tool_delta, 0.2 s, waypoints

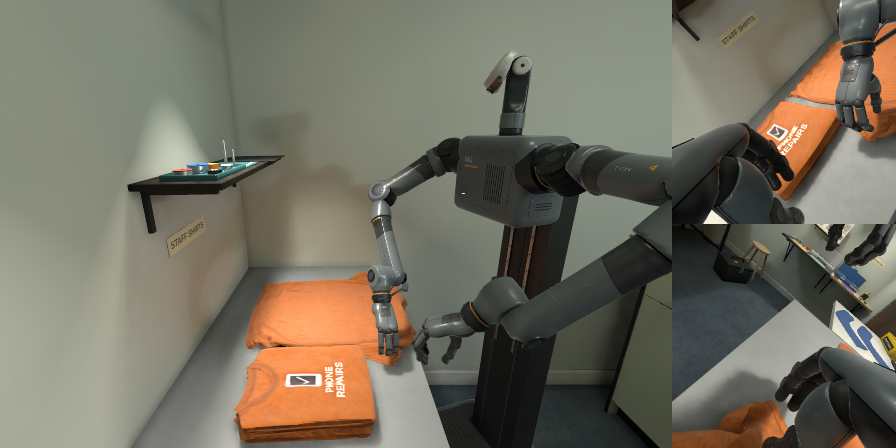R 159 673 847, 0 100 -1, 3 -1 -100, 38, tips 17 20 123, 26 73 125, 6 74 124, -15 74 121. L 228 519 619, -8 100 4, 93 9 -35, 28, tips 17 -24 124, 26 -69 125, 6 -69 125, -15 -69 121. Base. Camera 722, -1 29 96, 100 2 0

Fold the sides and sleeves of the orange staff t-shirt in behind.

R499495508500500500499t501500500i500500500m500500500r500500500 L500500500500500500499t500501499i500500499m500500500r500500500 B500500500
